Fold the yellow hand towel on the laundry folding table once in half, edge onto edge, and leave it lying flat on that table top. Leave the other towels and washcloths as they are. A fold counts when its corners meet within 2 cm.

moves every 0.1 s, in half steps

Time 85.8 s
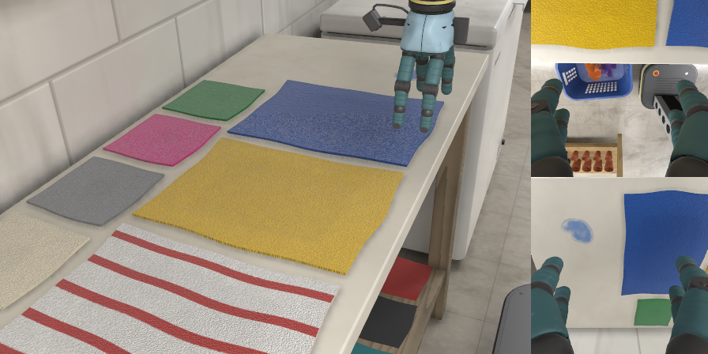C532 R564566551500600500455500411112t519434631i519566631m481566631r481434631e633519584 L551592445500600500545500589112t519566631i519434631m481434631r481566631e607530393

R503498502 L504498500
L503500499500498500500
L498506496501486503500e502506497
L487518490503466507500e503512495
L478532482507440511500e507518492
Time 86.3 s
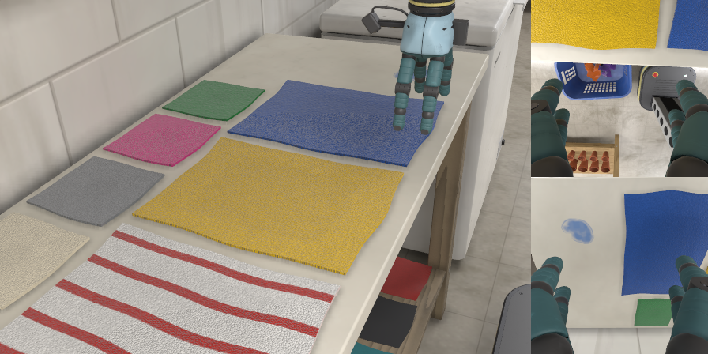C532 R564566551500600500455500411112t519434631i519566631m481566631r481434631e633519584 L550593445499600500540500592112t519566631i519434631m481434631r481566631e607531393

L470546475512416514500e512526488
L463560471517394515500e516532484
R504500500 L460570469523380516500e516540484
L460578469526372515500e515540486
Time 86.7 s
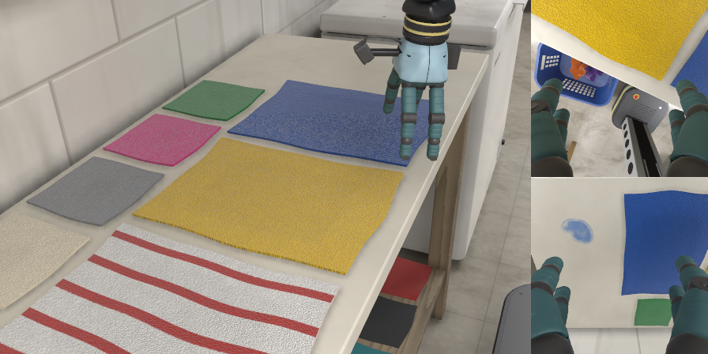C532 R564566551500600500455500411112t519434631i519566631m481566631r481434631e633519584 L544601441491599506492494600112t519566631i519434631m481434631r481566631e609535391

L463580476530370513500e515540486
L469580482531378511500e512544488
L476572490532390509500e511538490
L481562496528408507500e507534492
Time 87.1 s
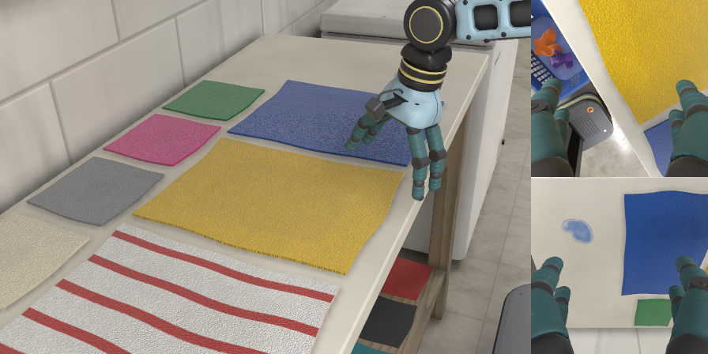C532 R564566551500600500455500411112t519434631i519566631m481566631r481434631e633519584 L539614438479597511435478573112t519566631i519434631m481434631r481566631e611541389

L488548500525430505500e502528497
L495530501517454503500
L499516502
hold
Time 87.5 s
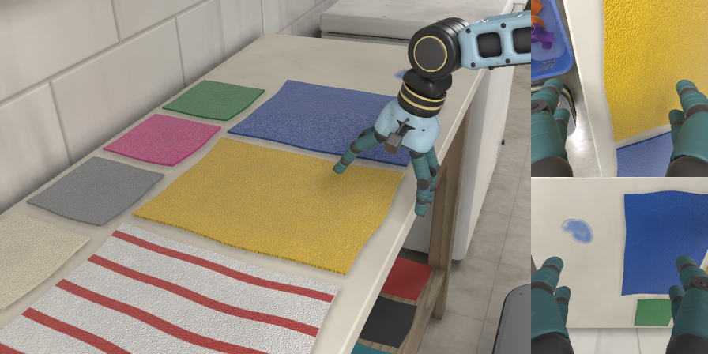C532 R564566551500600500455500411112t519434631i519566631m481566631r481434631e633519584 L537620438473595515417470547112t519566631i519434631m481434631r481566631e612544388

L502502501502496501500
hold
hold
hold
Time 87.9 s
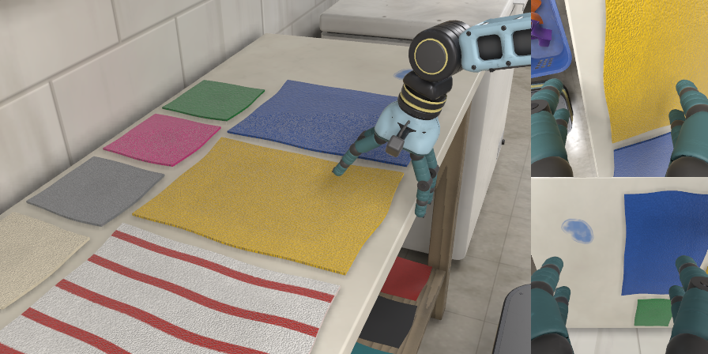C532 R564566551500600500455500411112t519434631i519566631m481566631r481434631e633519584 L536620438473595515416469545112t519566631i519434631m481434631r481566631e612544388

hold
hold
L504496500
L506496501
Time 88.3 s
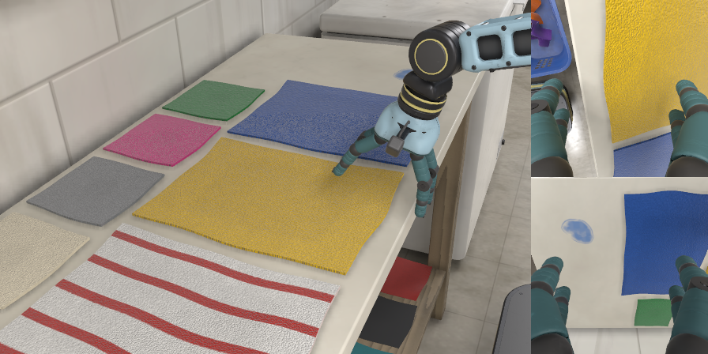C532 R564566551500600500455500411112t519434631i519566631m481566631r481434631e633519584 L536620438473595515416469545112t519566631i519434631m481434631r481566631e612544388

hold
hold
hold
L503500499t500499500i500501500m500501500r500499500
